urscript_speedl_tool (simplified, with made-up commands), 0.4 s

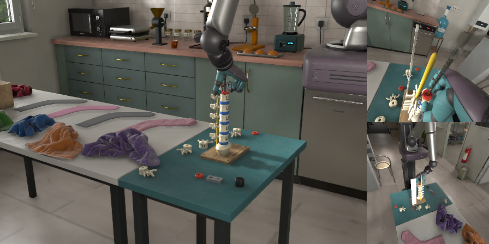R 130 341 1303, -19 94 28, 82 0 57, 23, tips 17 20 107, 17 73 108, 7 44 72, -10 40 63, -21 39 57. Base. Camera 561, 0 32 95, 100 1 0

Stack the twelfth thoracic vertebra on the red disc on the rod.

speedl(in_tool([-0.017, 0.006, -0.013, 0.06, -0.07, -0.19]), a=5)
rq_move(187)
set_thumb([-0.001, -0.005, 0.000])
set_index([0.000, 0.004, 0.000])
set_middle([0.000, 0.000, 0.000])
set_ring([0.000, 0.000, 0.005])
set_little([-0.001, -0.001, 0.003])
set_base([0.000, 0.000, 0.000])
